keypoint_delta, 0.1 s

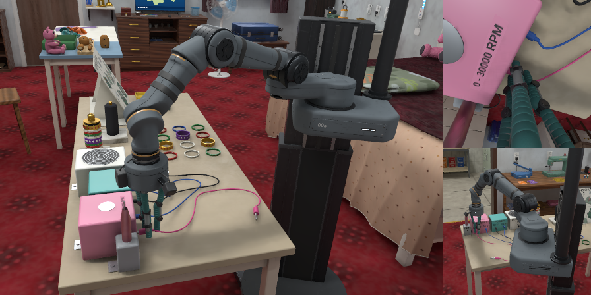R -151 606 783, 2 100 0, 6 0 100, 18. Base. Camera 652, 2 43 90, 100 -5 0

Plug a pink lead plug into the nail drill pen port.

R489499497496500515494500480 B500500500
